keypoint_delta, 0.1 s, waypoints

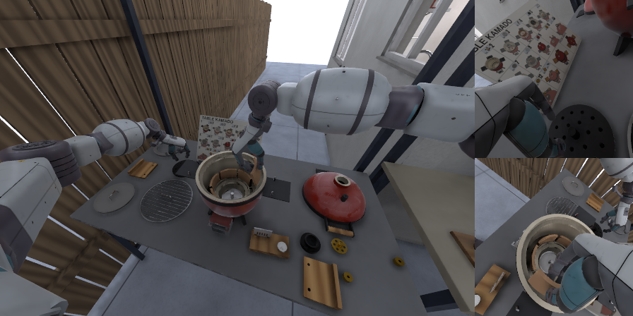R 67 414 422, 42 90 -10, -88 43 21, 9, tips 21 43 152, 33 72 155, 9 73 154. L -348 648 747, -1 100 -1, -89 -1 -45, 23, tips 21 -28 153, 22 -88 154, 9 -55 93. Base. Head 16 41. Camera 733, 0 66 75, 100 0 0

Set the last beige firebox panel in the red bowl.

R473530523491505504507497501t502514496i499492497m499492497 L500498500497500499504501503t500500500i500500500m500500500 B499500500 E496499
